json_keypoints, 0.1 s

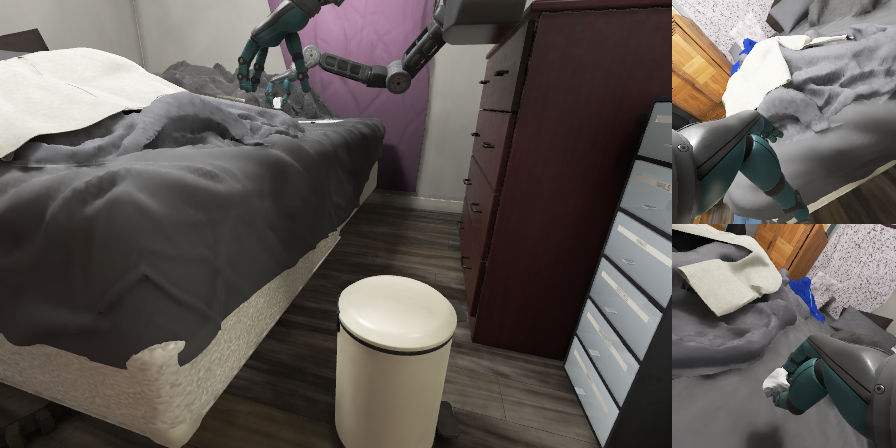R 688 -161 752, 15 8 -99, 89 42 17, 15, tips 15 32 123, 21 59 125, 4 64 125, -12 57 122. L 372 456 791, 0 0 -100, -100 0 0, 96, tips 15 12 123, 21 -106 124, 4 -106 125, -13 -107 122. Base. Camera 58 1081 763, 27 -90 -35, -95 -30 2
{"right": {"points": [670.3, -169.7, 869.8, 672.9, -167.8, 748.6, 703.8, -153.4, 754.4], "thumb": [15.4, 31.7, 123.5], "index": [20.8, 59.1, 125.2], "middle": [3.6, 63.5, 125.2], "ring": [-12.4, 56.8, 121.8]}, "left": {"points": [372.4, 455.6, 910.6, 314.4, 455.6, 790.6, 430.4, 455.6, 790.6], "thumb": [15.0, 12.0, 123.1], "index": [21.1, -105.7, 124.2], "middle": [4.0, -106.2, 125.3], "ring": [-12.6, -106.9, 121.5]}, "base": [0.0, 0.0, 0.000]}

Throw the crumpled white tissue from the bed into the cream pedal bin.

{"right": {"points": [670.5, -170.4, 870.1, 679.3, -165.4, 750.1, 697.5, -156.9, 753.5], "thumb": [16.4, 40.8, 121.5], "index": [20.7, 54.0, 123.8], "middle": [4.6, 58.6, 124.2], "ring": [-12.5, 56.5, 121.8]}, "left": {"points": [372.3, 455.4, 910.6, 314.3, 455.4, 790.6, 430.3, 455.4, 790.6]}}
